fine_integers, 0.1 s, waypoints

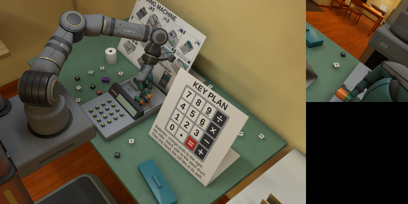R 430 -48 116, 0 -27 -96, -100 -6 2, 0, tips 14 31 104, 13 50 105, 6 37 53. Base. Camera -119 -794 1101, 41 52 -75, 80 -61 1
43009,-4839,11647,21323,-20071,2727,28,1401,3076,10402,1320,4992,10503,579,3737,5285,0,0,0

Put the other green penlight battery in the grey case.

44082,-2042,8305,20854,-20735,2767,0,1498,4247,10007,1516,3848,10119,569,3769,5361,-96,3,0
